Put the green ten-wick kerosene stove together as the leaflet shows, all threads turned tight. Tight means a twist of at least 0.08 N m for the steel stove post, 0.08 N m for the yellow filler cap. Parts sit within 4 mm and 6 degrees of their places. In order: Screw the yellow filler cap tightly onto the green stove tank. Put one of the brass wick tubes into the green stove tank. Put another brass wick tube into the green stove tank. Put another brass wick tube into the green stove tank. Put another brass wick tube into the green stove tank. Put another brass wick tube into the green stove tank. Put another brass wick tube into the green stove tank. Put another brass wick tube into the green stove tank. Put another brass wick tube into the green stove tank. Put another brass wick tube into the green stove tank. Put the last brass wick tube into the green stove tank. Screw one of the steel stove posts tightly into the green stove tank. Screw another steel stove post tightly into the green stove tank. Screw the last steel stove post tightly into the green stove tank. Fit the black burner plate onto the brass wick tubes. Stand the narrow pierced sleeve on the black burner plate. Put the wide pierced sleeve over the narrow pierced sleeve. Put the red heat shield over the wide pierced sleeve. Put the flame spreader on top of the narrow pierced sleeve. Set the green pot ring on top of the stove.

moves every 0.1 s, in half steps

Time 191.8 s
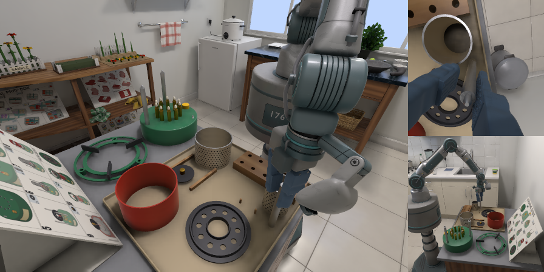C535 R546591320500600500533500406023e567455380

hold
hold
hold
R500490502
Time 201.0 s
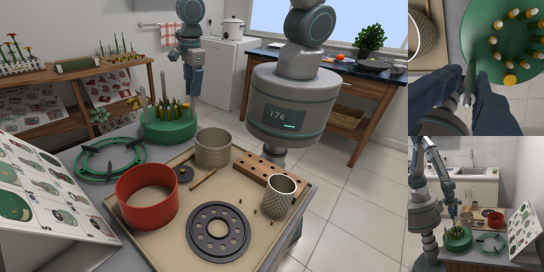C535 R492574422500600499450500587021e544432438

R504500501
hold
R505498503500496500500
R501496504500478500500
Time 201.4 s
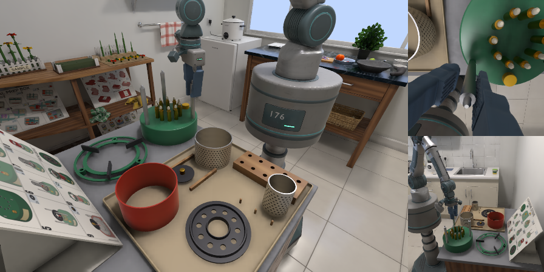C535 R492575422500600500448500585024e544432438

R495494503500452500500
R494494499500418500500
R495496495500392500500
R498498490500380502500
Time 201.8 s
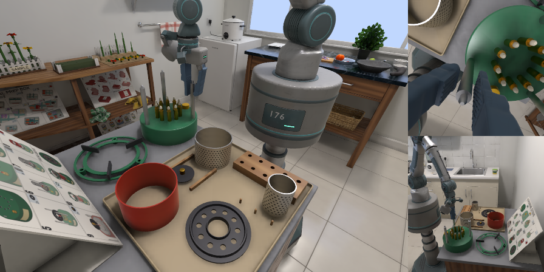C535 R490574421501600500408501539024e543433438

R500498490500378502500
R504498489500378500500
R504496489498378500500
R506496491498378500500
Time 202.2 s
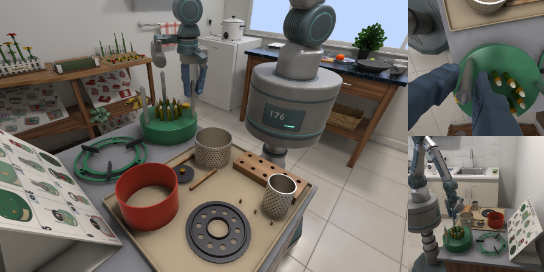C535 R490574419500600500407500464024e543433437

R511496492500378500500
R513498493500378500500
R513498495500378500500
R512498500498378500500
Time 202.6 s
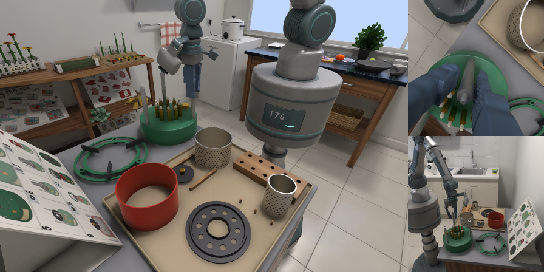C535 R492574417500600501479501402024e544433436

R515498501498378500500
R515498503500380498500
R513498504500380498500
R511496506500378500500
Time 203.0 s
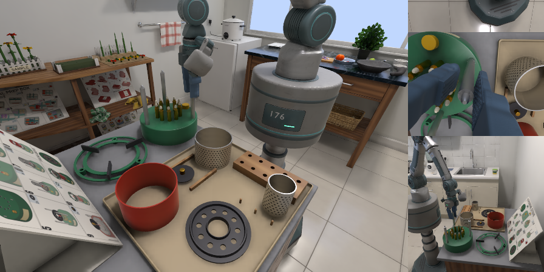C535 R494574418500600500561500421024e545432436

R510496510500378500500
R511498512500378500500
R507498513500378500500
R500498512500378500500
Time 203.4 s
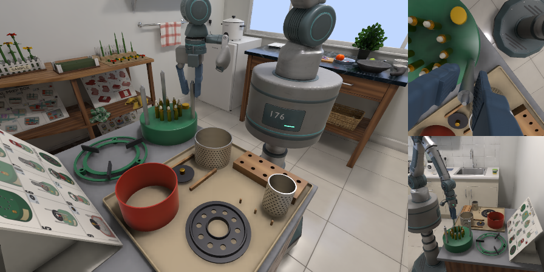C535 R496574420500600500599500486024e546431437

R496496509500386500485
R497498507500426500500
hold
hold
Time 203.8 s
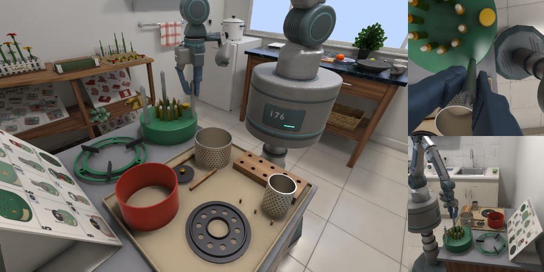C535 R495574421500600500592500540015e546431438

hold
hold
R502498500500508500500
R502498498500546500500
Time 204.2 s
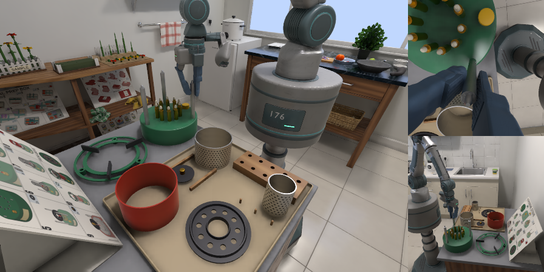C535 R495574421500600500594500534015e546431438

R501498496500588500500
R501498494500612500500
R499498494500616500500
R497498495500616500500
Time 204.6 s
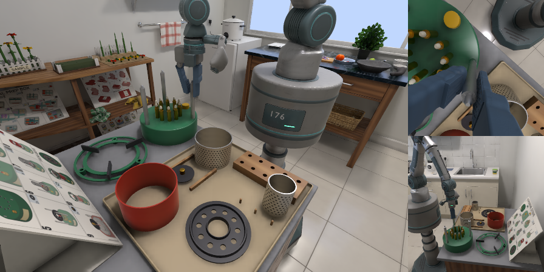C535 R495574419500600500591500458015e546432437

R497498495500616500500
R495498495500616500500
R495498497500616500500
R494498499500618500500
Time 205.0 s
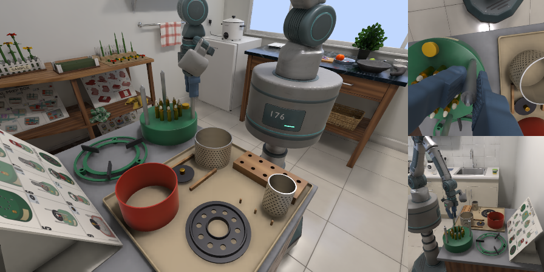C535 R494574418500600500530500405015e545432436

R494498499500618500500
R494500501500616500500
R495500503500616500500
R495500505500616502500
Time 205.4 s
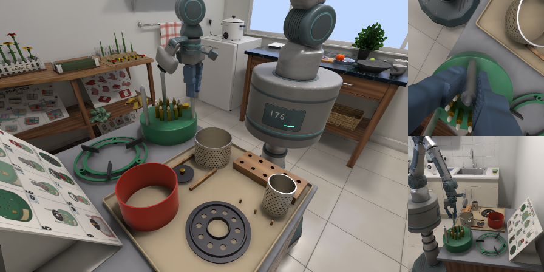C535 R492574418501600500449500414015e544433436

R495500507500616502500
R497500507500616502500
R498500509500616502500
R500500508500616500500
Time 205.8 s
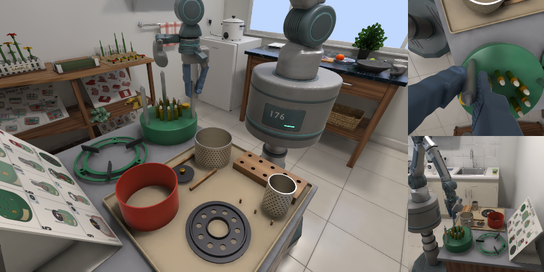C535 R491574420500600499402500480015e544433437

R502500508502616500500
R504500509502616500500
R504500509500616500500
R505500507502616500500
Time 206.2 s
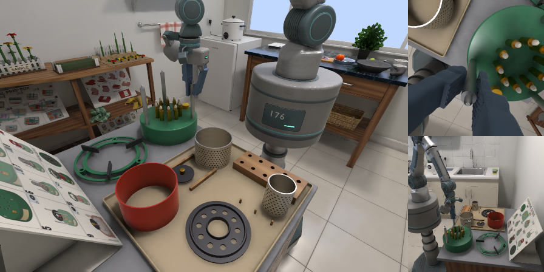C535 R491574421500600499414500550015e544432438

R507500507502608500500
R505500505500570500500
R504500501500528500500
R502500502
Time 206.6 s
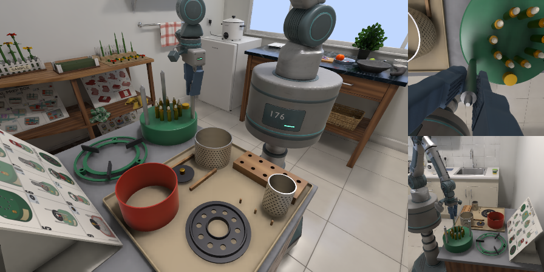C535 R492574422500600500450500587015e544432438

hold
R502500502500500500510
hold
hold
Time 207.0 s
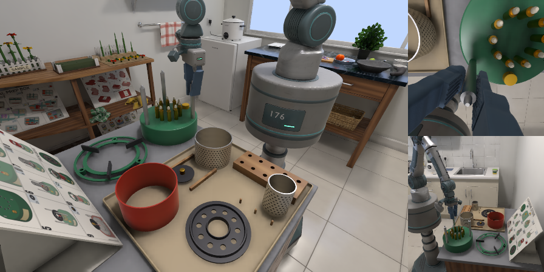C535 R492574422500600500451500587023e544432438

hold
R502498502500494500500
R500496502500476500500
R497496505500452500500
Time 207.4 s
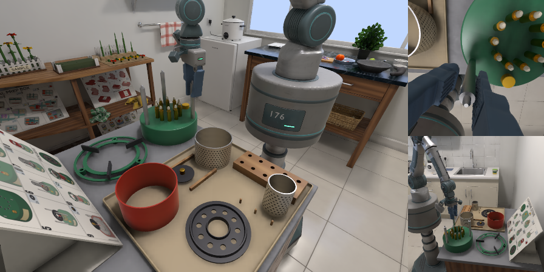C535 R492574422500600500441500581025e544432438

R494496501500418500500
R495498495500392500500
R496498489500380500500
R500496488500378502500
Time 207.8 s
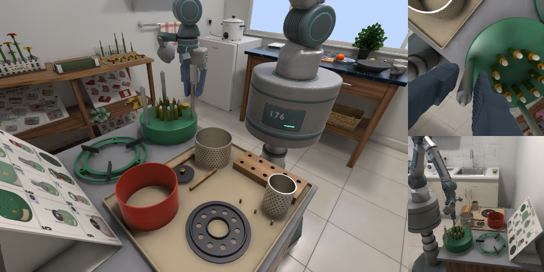C535 R490575420501600500402501518025e543433437

R502496489498378502500
R506496491498378500500
R506498491500378500500
R508498490500378500500
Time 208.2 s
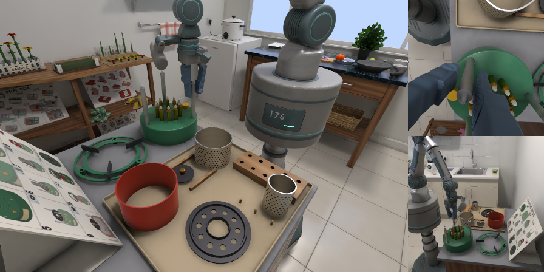C535 R491574418500600500424500436025e543433436

R513498493500378500500
R514496497498380500500
R514496499498380500500
R514498499500378500500
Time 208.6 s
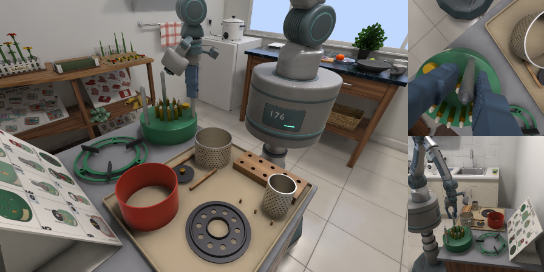C535 R493574417500600500500500400025e545432436

R515498501500378498500
R513498505500378498500
R512498510500378500500
R510498510500378500500
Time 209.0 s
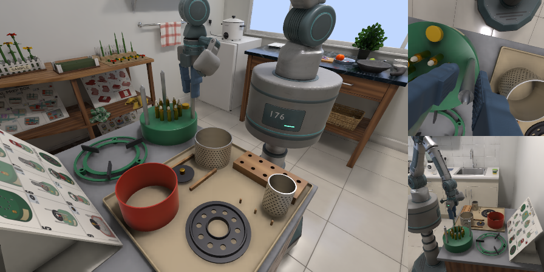C535 R495574418500600500577500436025e546432436

R508498511500378500500
R506498511500378500500
R502498512500378500500
R496496511500386500484
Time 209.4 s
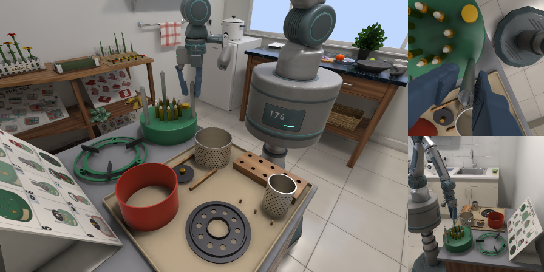C535 R496575420500600500598500518025e546431437

R495496507500426500500
hold
hold
hold
hold
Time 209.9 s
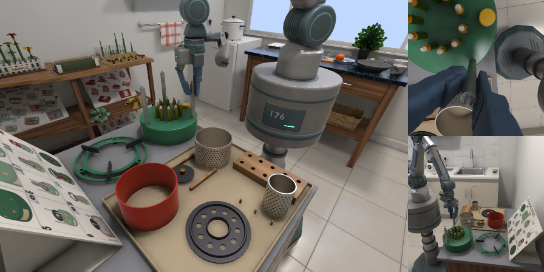C535 R495574421500600500592500539015e546431438

R504498499500508500500
R504498497500546500500
R503498495500588500500
R501500494500612500500
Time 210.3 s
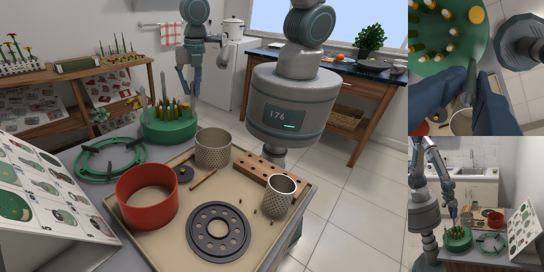C535 R495574420500600500600500509015e546431437

R499500494500616500500
R499500494500616500500
R497500495500616500500
R495500495500616500500
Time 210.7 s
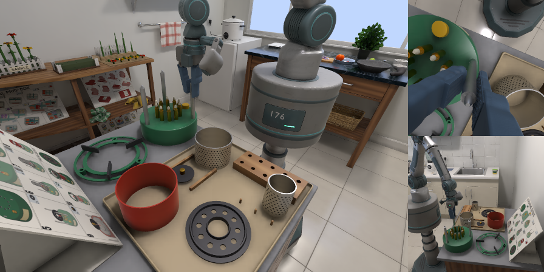C535 R495574419500600500573500432015e545432437

R493500497500616500500
R494500499500616500500
R494500499500616500500
R492500502500616502500
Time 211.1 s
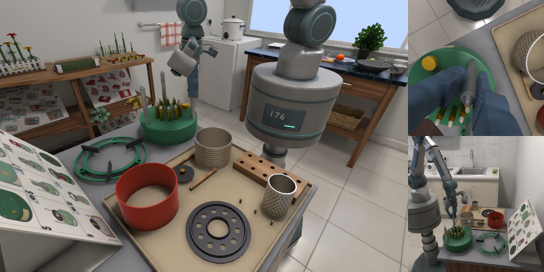C535 R493574418501600500499500400015e544432436

R493500504500616502500
R495500505500616502500
R495500507500616502500
R496500509500616502500
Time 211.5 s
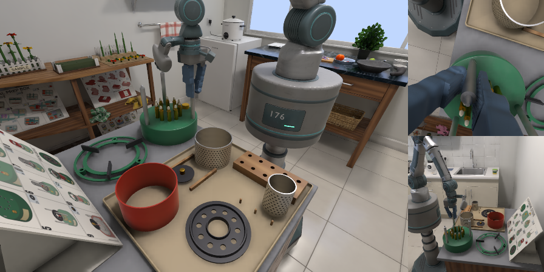C535 R492574419501600500425500434015e544433437

R498500509500616502500
R500500510502616502500
R502500510502616500500
R504500509502618500500
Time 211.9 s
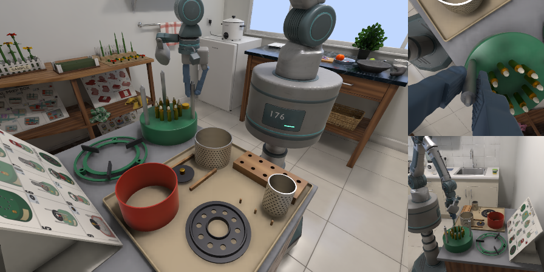C535 R491575420500600499401500511015e543433437

R506500509502618500500
R506500509502616500500
R507500507502608500500
R507500505502570500500
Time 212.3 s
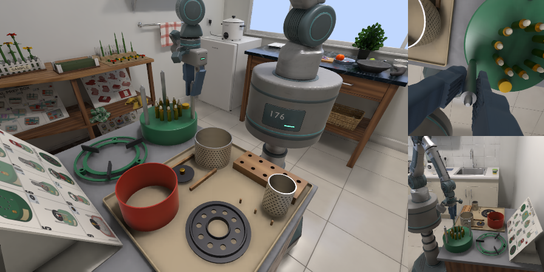C535 R492575421500600499433500574015e544432438

hold
hold
hold
R502500502500500500510
hold
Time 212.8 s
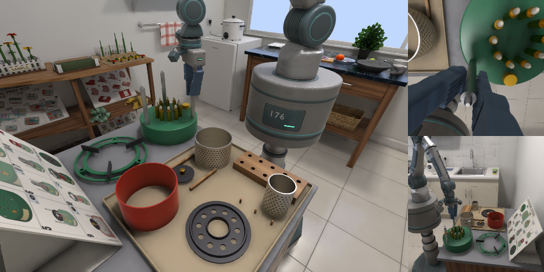C535 R492575422500600500450500587015e544432438

hold
hold
hold
hold
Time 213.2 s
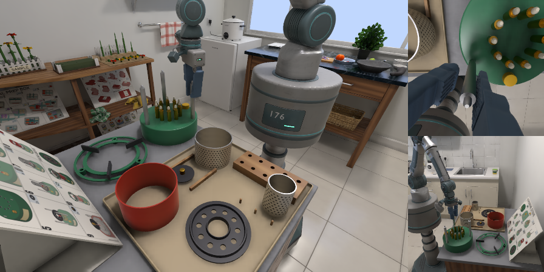C535 R492575422500600500450500587025e544432438

R502496502500488500500
R499496504500466500500
R495496503500434500500
R494498499500404500500
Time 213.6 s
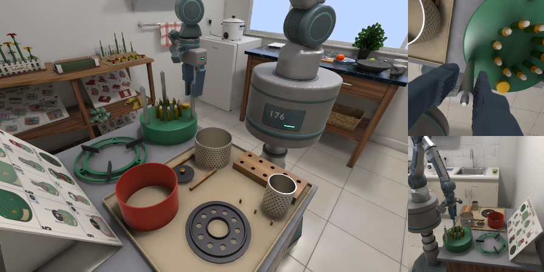C535 R491575422500600500431500572025e544433438

R496498493500386500500
R498498490500378500500
R500496488500378500500
R504496489500378500500
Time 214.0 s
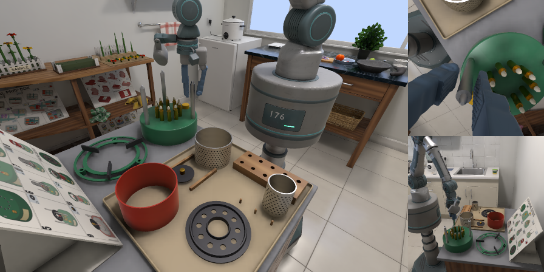C535 R490575420501600500400501496025e543433437

R506498491498378500500
R509498492498378500500
R511498492498378500500
R513496493500378500500
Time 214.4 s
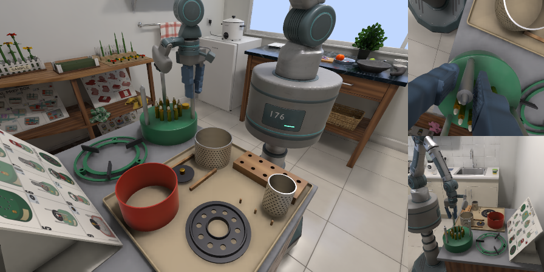C535 R491575418500600500439500421025e543433436

R513498495500378500500
R514498499498378500500
R515498501498378500500
R515496505500378500500
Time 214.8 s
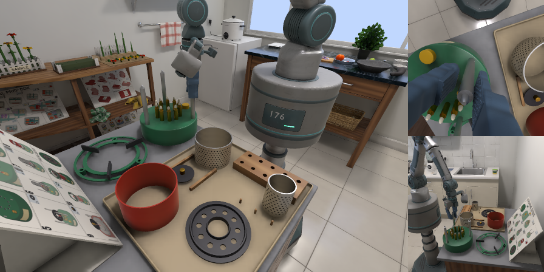C535 R494575417500600500533500405025e545432436

R514498507500378500500
R512498508500378498500
R508498511500378498500
R506496511500378500500
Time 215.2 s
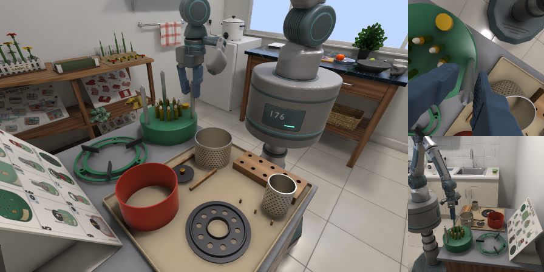C535 R496575419500600500594500465025e546432437

R505498513500378500500
R498498513500378500500
R496498509500406500484
R496496503500452500500
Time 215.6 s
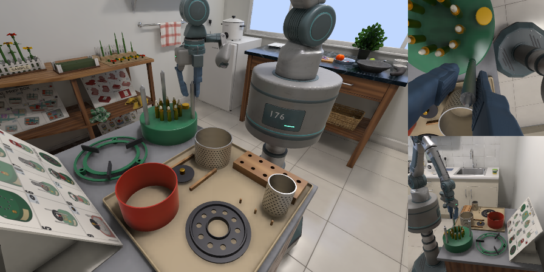C535 R495575421500600500593500537020e545432438

hold
hold
hold
hold
R504498499500524500500
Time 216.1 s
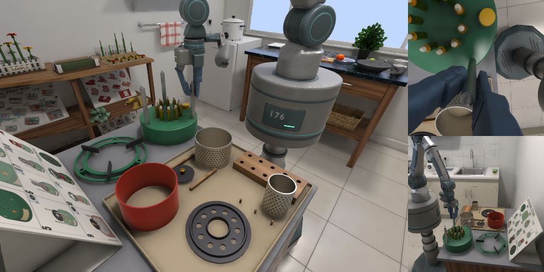C535 R495575421500600500592500539015e545432438

R503498495500568500500
R503498493500602500500
R501498494500616500500
R499498494500616500500
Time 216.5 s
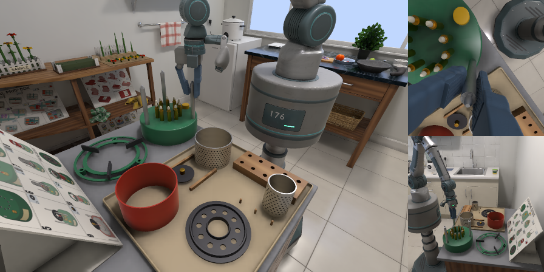C535 R495575420500600500597500478015e545432437

R497498495500616500500
R497498495500616500500
R495498497500616500500
R493498497500616500500
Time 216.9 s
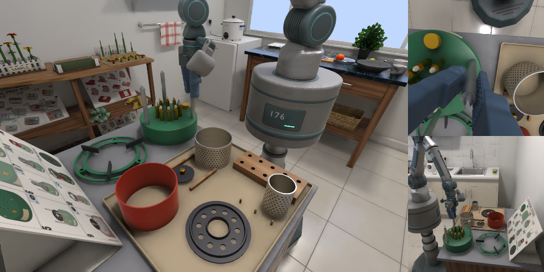C535 R494575419500600500558500418015e545432436

R494498499500616500500
R494498501500616500500
R493498504500616500500
R495498505500616500500
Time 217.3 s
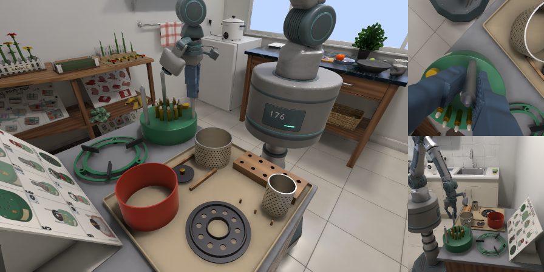C535 R493575418500600500468500405015e544433436

R495498507500618500500
R495498507500618500500
R498498509500616500500
R500498508500616500500
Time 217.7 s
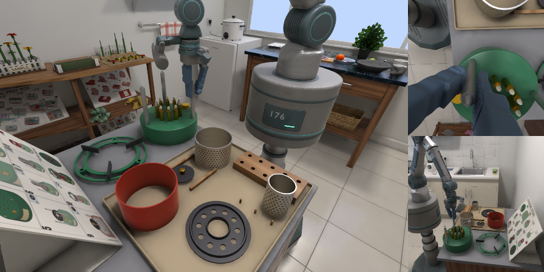C535 R491575419500600500408500460015e543433437

R502498510500616500500
R502498510500616500500
R504498509502616500500
R506498509502616500500
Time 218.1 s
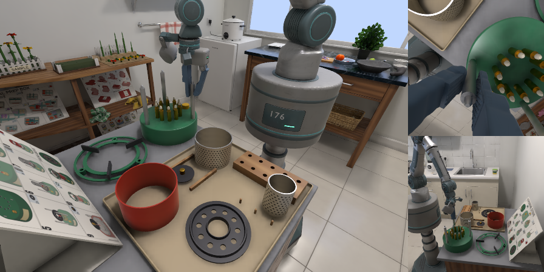C535 R491575421500600499409500541015e543433438

R508500509500616500500
R510500508500592500500
R509498506500548500500
R509498502502514500500
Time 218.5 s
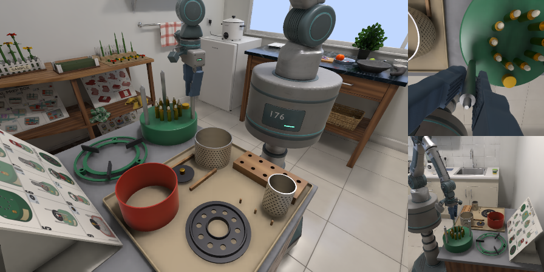C535 R492575421499600499449500586015e544432438

R507498503
hold
hold
R507498503500500500510
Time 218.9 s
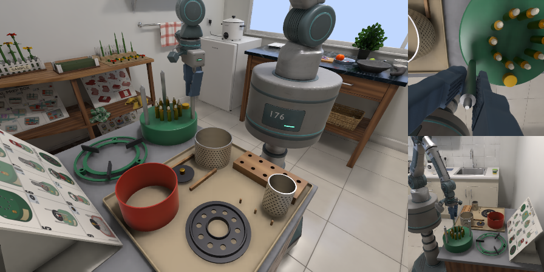C535 R492575421500600500450500587015e544432438

hold
hold
hold
R502492502
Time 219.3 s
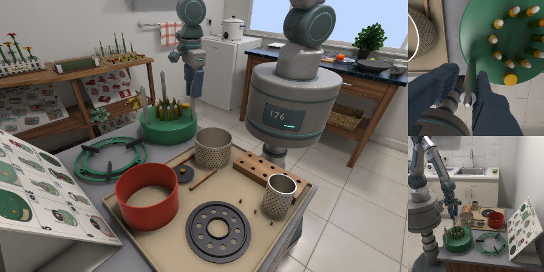C535 R492575422500600500451500587025e544432438

R501482504
R501468504
R501460504
R500440502
